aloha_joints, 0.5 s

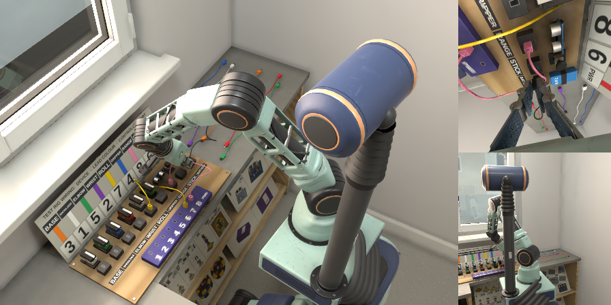R joints -45 31 -30 112 -18 49 114, 465 21 65, 4 -49 -87, 99 12 -2, 11. Torso joints 215. Base. Camera -216 727 1187, 40 -54 -74, -81 -59 0
[-0.791, 0.545, -0.532, 1.949, -0.316, 0.856, 1.983, 0.08, 0.215, 0.000, 0.000, 0.000]

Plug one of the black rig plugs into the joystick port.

[-0.793, 0.555, -0.530, 1.953, -0.315, 0.844, 1.990, 0.00, 0.215, 0.000, 0.000, 0.000]
